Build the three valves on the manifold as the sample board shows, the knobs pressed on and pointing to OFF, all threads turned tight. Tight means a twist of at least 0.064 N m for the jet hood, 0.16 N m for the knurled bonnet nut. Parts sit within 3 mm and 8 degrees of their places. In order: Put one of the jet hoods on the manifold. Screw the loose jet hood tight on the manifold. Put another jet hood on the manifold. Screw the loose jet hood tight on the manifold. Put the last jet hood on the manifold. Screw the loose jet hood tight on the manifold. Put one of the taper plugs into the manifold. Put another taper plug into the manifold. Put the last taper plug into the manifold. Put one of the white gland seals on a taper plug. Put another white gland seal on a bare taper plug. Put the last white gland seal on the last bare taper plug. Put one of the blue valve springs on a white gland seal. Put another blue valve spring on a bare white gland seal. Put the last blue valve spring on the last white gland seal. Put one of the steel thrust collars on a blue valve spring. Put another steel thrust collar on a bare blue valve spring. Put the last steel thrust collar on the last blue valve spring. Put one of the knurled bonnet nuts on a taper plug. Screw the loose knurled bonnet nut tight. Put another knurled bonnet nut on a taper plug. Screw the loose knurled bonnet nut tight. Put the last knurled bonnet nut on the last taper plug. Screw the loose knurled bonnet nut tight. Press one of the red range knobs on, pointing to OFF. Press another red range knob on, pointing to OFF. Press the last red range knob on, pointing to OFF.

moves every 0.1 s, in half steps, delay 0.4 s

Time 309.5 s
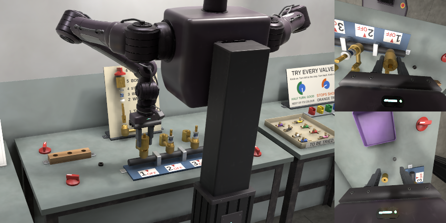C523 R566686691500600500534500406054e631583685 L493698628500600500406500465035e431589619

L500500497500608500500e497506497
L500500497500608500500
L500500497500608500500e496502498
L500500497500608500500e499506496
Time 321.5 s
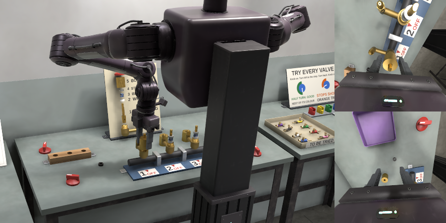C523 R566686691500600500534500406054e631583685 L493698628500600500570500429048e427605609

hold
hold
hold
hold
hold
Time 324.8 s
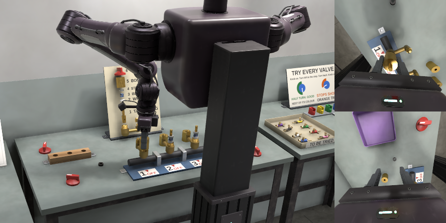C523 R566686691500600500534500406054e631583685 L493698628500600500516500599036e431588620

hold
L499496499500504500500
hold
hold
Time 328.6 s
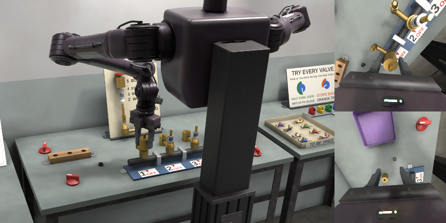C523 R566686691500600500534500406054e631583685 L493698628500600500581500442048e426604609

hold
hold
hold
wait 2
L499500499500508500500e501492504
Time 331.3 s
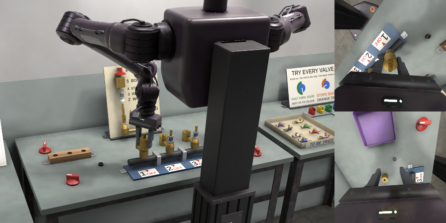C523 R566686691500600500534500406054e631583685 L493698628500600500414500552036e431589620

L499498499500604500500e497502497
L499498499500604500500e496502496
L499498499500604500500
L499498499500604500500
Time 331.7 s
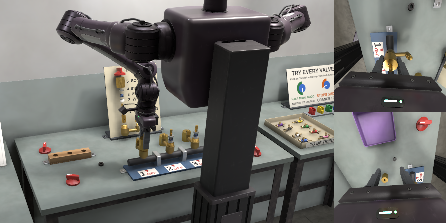C523 R566686691500600500534500406054e631583685 L493698628500600500476500597036e431589620

L499498499500596500512
L499498499500560500500
hold
hold
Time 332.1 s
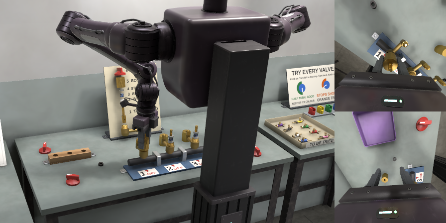C523 R566686691500600500534500406054e631583685 L493698628500600500561500580036e432587621

L499498499500500500500
L499498496
hold
hold
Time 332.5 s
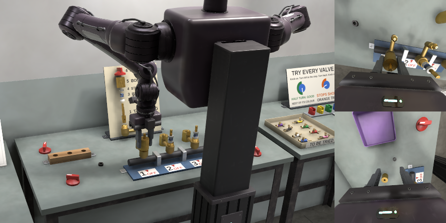C523 R566686691500600500534500406054e631583685 L493698628500600500585500553043e433585622

hold
L500500497500456500500
L500500497500412500500
L500500497500398500500
L500500497500398500500
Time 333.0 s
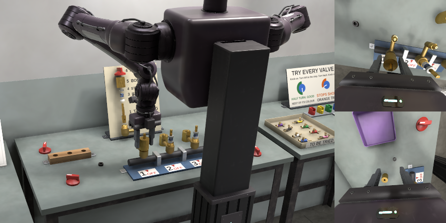C523 R566686691500600500534500406054e631583685 L493698628500600500585500553048e433585622

L500500497500396500500
L500500497500396500500
L499500499500396500500e493516487
L499498499501398501500
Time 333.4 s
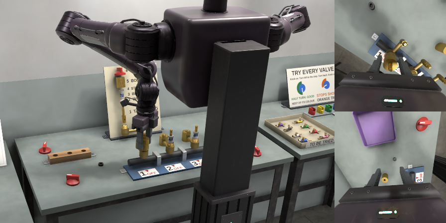C523 R566686691500600500534500406054e631583685 L493698628500600500539500592048e431589620

L500498497501398501500
L500500497501396499500
L501500499501396499500
L500500497500396500500
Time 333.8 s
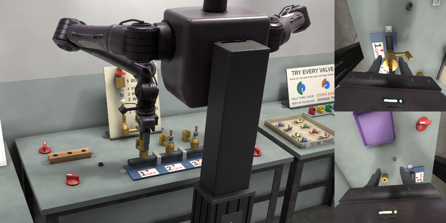C523 R566686691500600500534500406054e631583685 L493698628500600500462500593048e429594616

L500500497500398500500e497514491
L499500499500396500500
L501498499500396500500
L500500497500396500500
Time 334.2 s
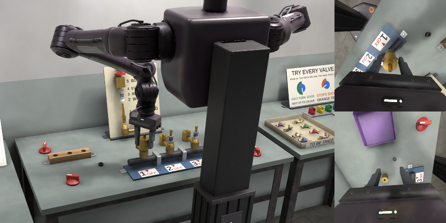C523 R566686691500600500534500406054e631583685 L493698628500600500408500538048e427599612

L500500497500396500500
L500500497500398500500e499512493
L500500497500398500500e500496503
L499498499500396500500e501492504
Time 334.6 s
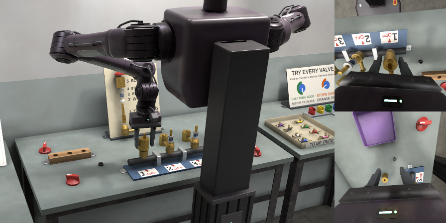C523 R566686691500600500534500406054e631583685 L493698628500600500408500462048e427603610

L500498500500396500500
L500500497500396500500e500506497
L500500497500398500500e500492506
L500500497500398500500
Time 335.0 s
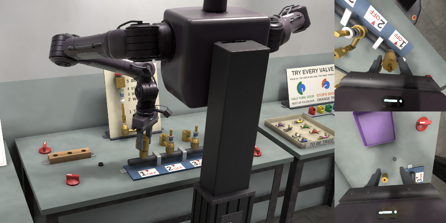C523 R566686691500600500534500406054e631583685 L493699628500600500462500408048e426605608

L500498497500396500500e500508494
L500500497500402500500e501496504
L499500499500440500500e501486510
hold
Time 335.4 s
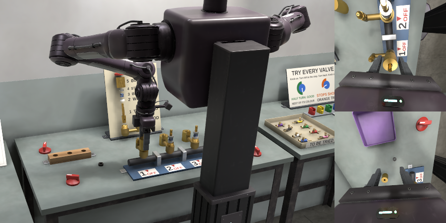C523 R566686691500600500534500406054e631583685 L493698628500600500538500408048e426605609

L500498497500498500500
L502498496500500500483
hold
L500500497
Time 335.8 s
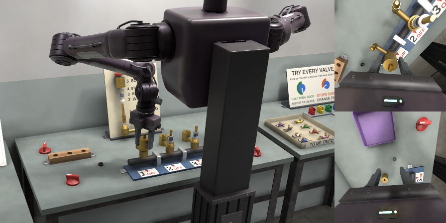C523 R566686691500600500534500406054e631583685 L493699628500600500582500443048e427604609

hold
hold
hold
L499500499500508500500
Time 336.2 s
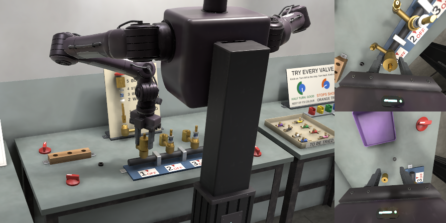C523 R566686691500600500534500406054e631583685 L493699628500600500582500443048e427604609

L499500499500544500495
L499498499500582500500
L500498497500600500500e502480514
L500498497500604500500
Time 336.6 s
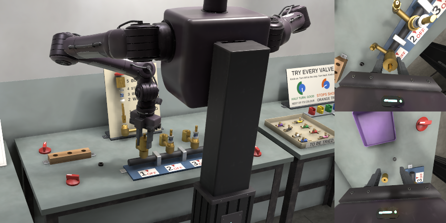C523 R566686691500600500534500406054e631583685 L493699628500600500581500441035e427604609

L500498497500604500500
L500498497500602500500e505478514
L500498497500602500500
L500498497500604500500
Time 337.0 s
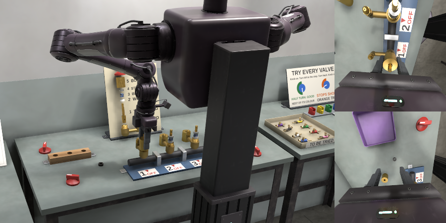C523 R566686691500600500534500406054e631583685 L493699628500600500533500406035e427602611

L500498497500604500500e504474516
L500498497500604500500
L500498497500604500500
L500498497500602500500
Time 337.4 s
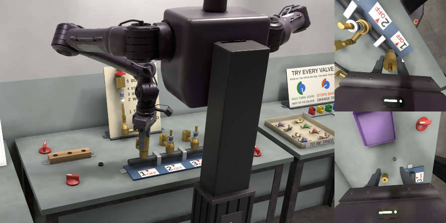C523 R566686691500600500534500406054e631583685 L493699628500600500457500410035e428598614

L500498497500602500500e509476516
L499498496500604500500
L499498496500604500500e497494500
L499498496500604500500
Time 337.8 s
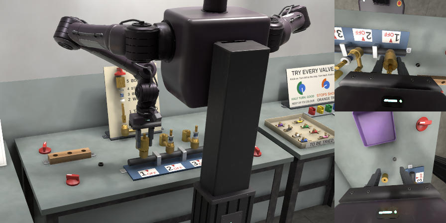C523 R566686691500600500534500406054e631583685 L493699628500600500403500476035e430592618

L499498496500602500500e500498500
L499498496500604500500e497502497
L497498497500604500500
L497498497500604500500e500500497
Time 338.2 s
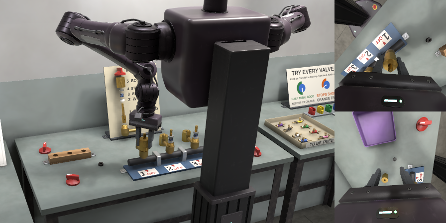C523 R566686692500600500534500406054e631583685 L493699628500600500410500543035e431590619

L497498497500602500500
L499498499500604500500e496500498
L499498499500606500500e497502497
L499498499500606500500
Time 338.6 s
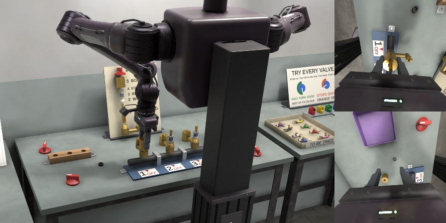C523 R566686691500600500534500406054e631583685 L493699628500600500467500595035e431589620

L497498497500606500500
L500498497500600500500
L500498497500564500500
L500498494500524500500
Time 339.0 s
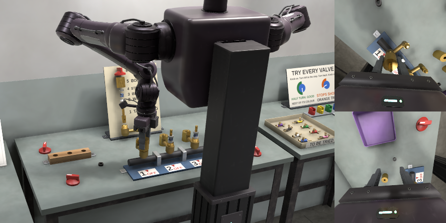C523 R566686691500600500534500406054e631583685 L493699628500600500551500586035e431589620

hold
hold
L499498496500500500513
hold
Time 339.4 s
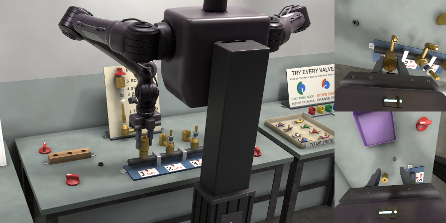C523 R566686691500600500534500406054e631583685 L493699628500600500585500553035e433586622

hold
hold
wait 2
L500490500500492500500
L500474500500478500500
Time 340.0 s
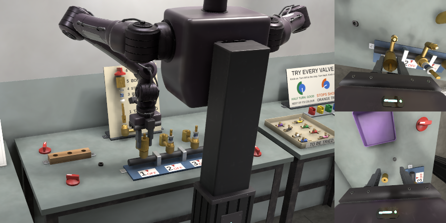C523 R566686691500600500534500406054e631583685 L493699628500600500585500553038e433586622

L499458499500468500500
L496442498500464500500
L480438502500464500500
L454446510500466500500
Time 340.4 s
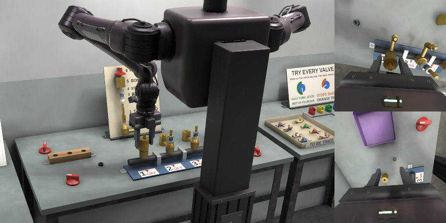C523 R566686691500600500534500406054e631583685 L493697628500600500582500557048e433585622

L433460508500466500484
L421474498500464500500e449492402
L418486483500464500500e450514388
L420494471500466500500e461514388
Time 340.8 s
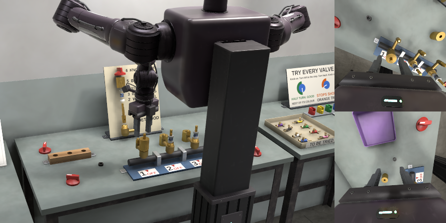C523 R566686691500600500534500406054e631583685 L490685629500600500564500577048e429579617

L422502464500466500500e472522386
L425508461501464501500e481532381
L430514464501464501500
L439518470500466500500
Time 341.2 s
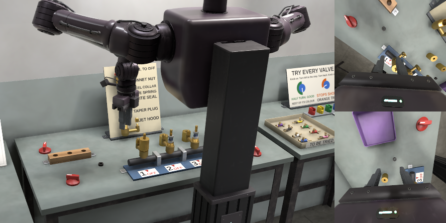C523 R566686691500600500534500406054e631583685 L473680628500600500541500591032e419576596

L454520480500466500500
L471520489499464501500e501518475
L483516494499472501500
hold
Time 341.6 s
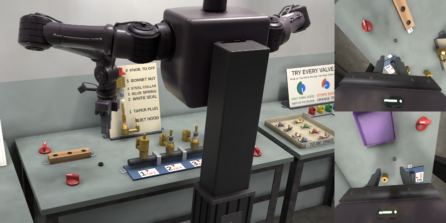C523 R566686691500600500534500406054e631583685 L457682620500600500515499599032e414582570

hold
hold
hold
hold
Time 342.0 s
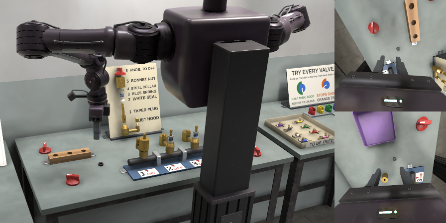C523 R565686691500600500534500406054e631583685 L451686618500600500493500600032e415585561

L503498500
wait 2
L503498497
hold
R500498497500498500500
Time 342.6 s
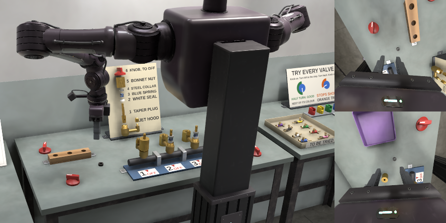C523 R565686691500600500534500406054e631583685 L451686618500600500493500600032e415585562

R487496495500486500500
R473494492500472500500
R455502487500466500500
R441512484500466500500
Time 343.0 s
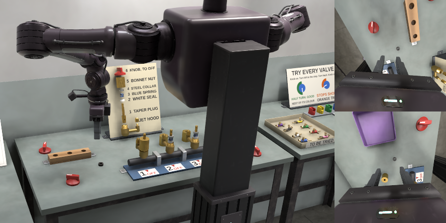C523 R566686691500600500534500406054e631583685 L451686618500600500493500600032e415585562

R430520481500466500500e418502536
R426524479500466500500e410506533
R423528479500466500500e407514527
R424530481501466501500e412518520
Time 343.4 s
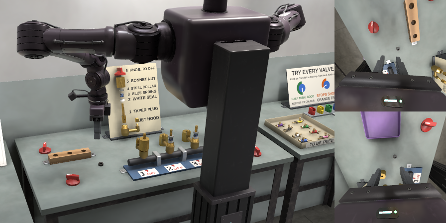C523 R558686689500600500553500415054e621583690 L451686618500600500493500600032e415585562

R426530479501466501500e412520512
R427530481500466500500e409520506
R424530481500466500500
R427532481501466501500
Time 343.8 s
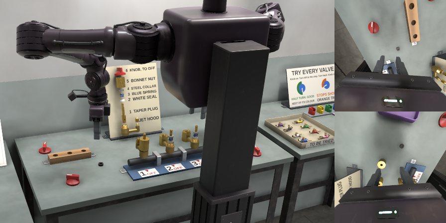C523 R543691686500600500571499429054e606584695 L451686618500600500493500600032e415586562

R435528484500466503500
R448524486499468501500
R462516489500468500500
R476512492501468501500
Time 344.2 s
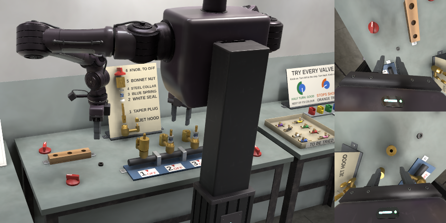C523 R526699682501600500587499450054e586589697 L451686618500600500493500600032e415585562

R489506497501480501500
R499500499
hold
hold
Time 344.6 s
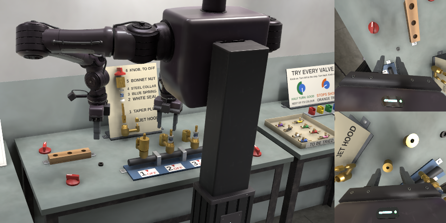C523 R514704679500600500597499474054e573592694 L451686618500600500493500600032e415585562

hold
hold
R501514499
R501530499
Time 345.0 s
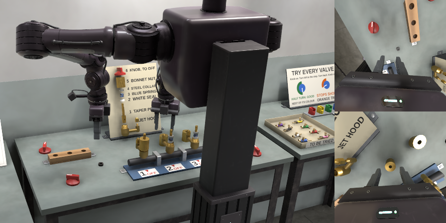C523 R512705678500600500599500483054e571593694 L451686618500600500493500600032e415585562

R503540497e485524492
R504542499e485522492
R503540500
R501534499
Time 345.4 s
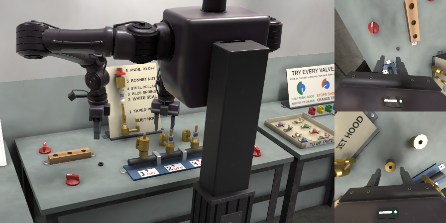C523 R512707678500600500599500483054e571593694 L451686618500600500493500600032e415585562

R501524499
R503516500
hold
R501500499
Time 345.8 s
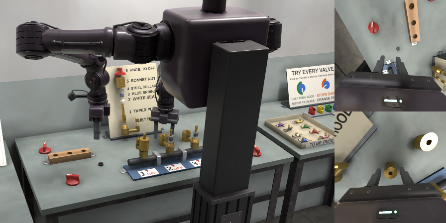C523 R512716678500600500598500483054e568598692 L451686618500600500493500600032e415586562

R501498499500500500478
hold
hold
hold
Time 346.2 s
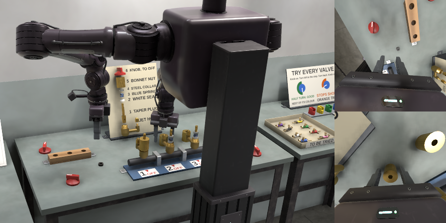C523 R512719678500600500599500483054e567601691 L451686618500600500493500600032e415586562

hold
hold
hold
R501500499500500500495
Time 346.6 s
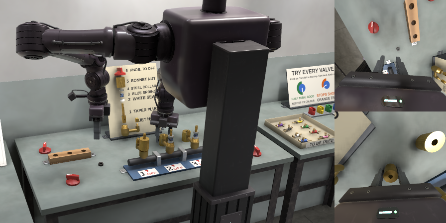C523 R512719678500600500599500483036e567601691 L451686618500600500493500600032e415586562

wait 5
R503482497500486500500e506494503
R504464496500470500500e515486508
R504444493500466500500
R505432482500466500500
R506424472500466500500
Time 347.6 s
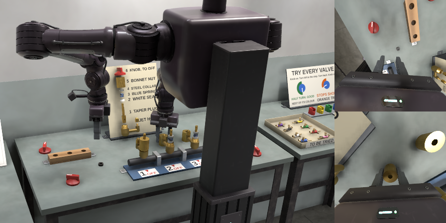C523 R512719678500600500599500484036e567601691 L451686618500600500493500600032e415586562

R508422462500466500500
R508426454500466500500
R512432445500466500500
R513438438500466500500e492460497
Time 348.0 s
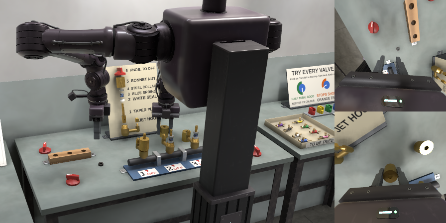C523 R512704675500600500599500513036e570592694 L451686618500600500493500600032e415586562

R513444432500466500500e482464492
R513452427499466499500e479470492
R514460424499466499500e473478489
R513472430500468500500e469484488
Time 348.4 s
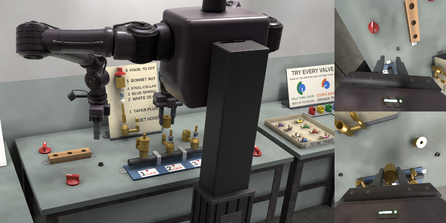C523 R514691665499600500593500536036e571585694 L451686618500600500493500600032e415586562

R513484438500468500500e469490488
R508496456500466500500
R506506472500468500500
R505506485499480501500
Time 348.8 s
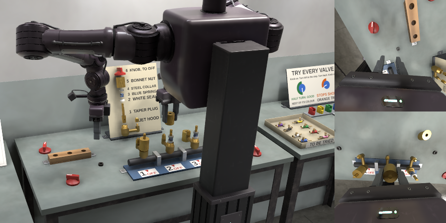C523 R516681649500600500581500559036e566578692 L451686618500600500493500600032e415586562

hold
hold
hold
R501504499
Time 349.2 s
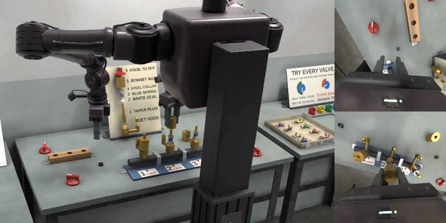C523 R518681640500600500565500576036e560577690 L451686618500600500493500600032e415586562

R503510497
R503516497
R503522500
R503526500
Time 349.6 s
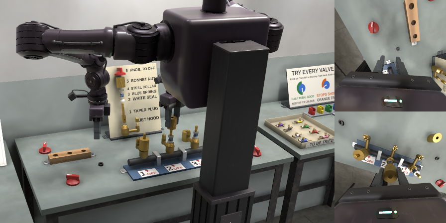C523 R518681640500600500564500577036e560577690 L451686618500600500493500600032e415586562

R503530500
R504528499
R501524499
R503518497
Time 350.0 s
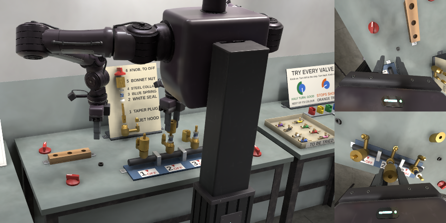C523 R518686640500600500564500577036e559579690 L451686618500600500493500600032e415586562

R503512497
R503506500
hold
hold
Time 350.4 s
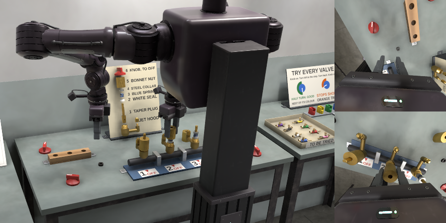C523 R518692640500600500564500577036e558584689 L451686618500600500493500600032e415586562

hold
R503508497
R503518497
R501518499
R501514501
